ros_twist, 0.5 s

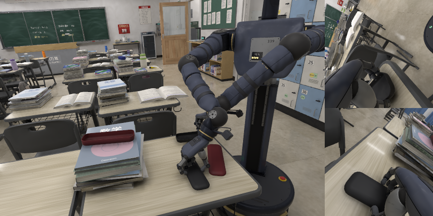R 680 -126 768, 8 9 -99, 71 -71 0, 34, tips 15 13 112, 15 81 111, 6 44 67, -10 40 59, -21 39 54. L 417 -196 777, 20 -26 -95, 79 61 0, 54, tips 15 -11 124, 23 -80 125, 6 -80 125, -10 -43 56, -22 -42 51. Camera 1214 104 1267, -78 -51 -38, -52 85 -7

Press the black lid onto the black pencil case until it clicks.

right_twist: {linear: {x: 0.000, y: 0.000, z: 0.054}, angular: {x: 0.00, y: 0.00, z: 0.00}}
right_gripper: {position: 0.020}
right_thumb: {thumb_x: 0.000, thumb_y: 0.000, thumb_z: 0.000}
right_index: {index_x: 0.000, index_y: 0.000, index_z: 0.000}
right_middle: {middle_x: 0.001, middle_y: 0.001, middle_z: -0.004}
right_ring: {ring_x: -0.002, ring_y: 0.002, ring_z: -0.005}
right_little: {little_x: 0.000, little_y: 0.002, little_z: -0.002}
left_twist: {linear: {x: 0.000, y: 0.000, z: 0.000}, angular: {x: 0.00, y: 0.00, z: 0.00}}
left_gripper: {position: 0.039}
left_thumb: {thumb_x: 0.000, thumb_y: 0.000, thumb_z: 0.000}
left_index: {index_x: 0.000, index_y: 0.000, index_z: 0.000}
left_middle: {middle_x: 0.000, middle_y: 0.000, middle_z: 0.000}
left_ring: {ring_x: 0.000, ring_y: 0.000, ring_z: 0.000}
left_little: {little_x: 0.000, little_y: 0.000, little_z: 0.000}
